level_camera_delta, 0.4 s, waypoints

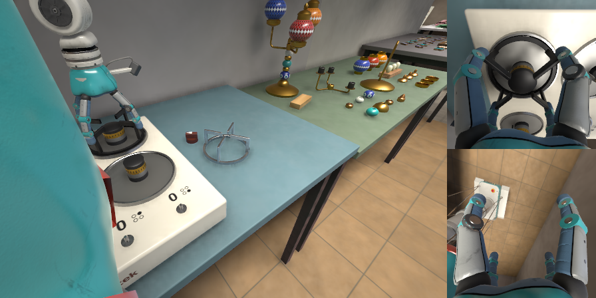R 407 -8 -234, 0 100 1, 15 1 -99, 126, tips 0 -73 123, 72 0 123, 0 72 123, -72 0 123. L -264 228 394, 0 100 0, 99 0 -11, 123, tips 0 70 123, 68 0 123, 0 -67 124, -68 0 123. Base. Head 52 38. Camera 340, 0 61 79, 100 0 0

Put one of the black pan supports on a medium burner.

R501500500 L500501500499500500503t500503500i503500500m500497500r497500500 E499500
